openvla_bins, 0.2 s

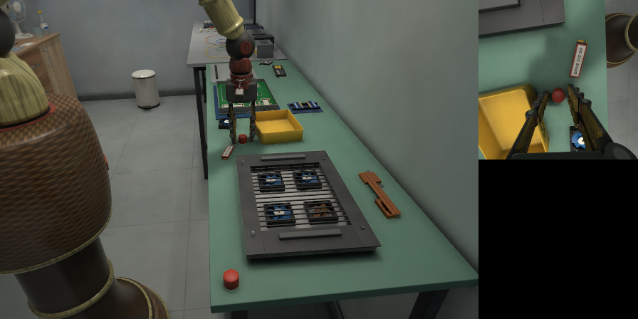R 11 -77 1022, 3 85 52, -100 1 3, 42. Camera 493, -3 -85 -52

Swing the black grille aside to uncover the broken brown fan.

129 112 116 129 168 151 158
